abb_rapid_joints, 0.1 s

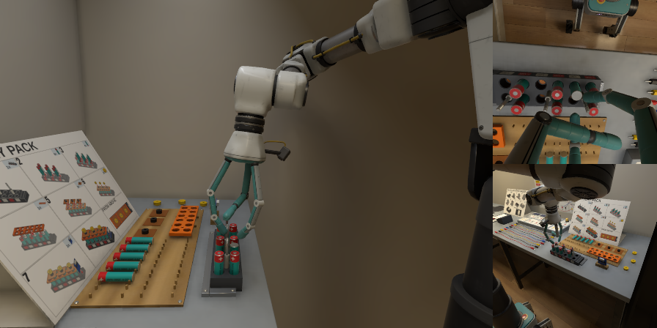R joints 70 68 -104 139 55 -68 13, 383 -212 102, 10 11 -99, 41 90 14, 49, tips 0 53 154, 18 10 199, -17 10 200. Torso joints 519. Base. Camera 405 304 351, -8 -98 -21, -100 7 5
MoveAbsJ [69.8,68.0,-104.1,139.4,54.7,-68.3,12.7], vmax, fine, tool0;
g_MoveTo 49.4;
Set_thumb [0.0,53.2,154.1];
Set_index [17.6,9.7,199.3];
Set_middle [-17.3,9.9,199.6];
Set_torso [519.2];
Set_base [0.0,0.0,0.0];

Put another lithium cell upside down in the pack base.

MoveAbsJ [71.1,64.8,-101.1,136.9,54.4,-70.3,26.2], vmax, fine, tool0;
g_MoveTo 49.7;
Set_thumb [0.0,53.2,153.9];
Set_index [17.9,9.2,200.0];
Set_middle [-17.4,10.0,199.6];
Set_base [-0.1,0.0,0.0];
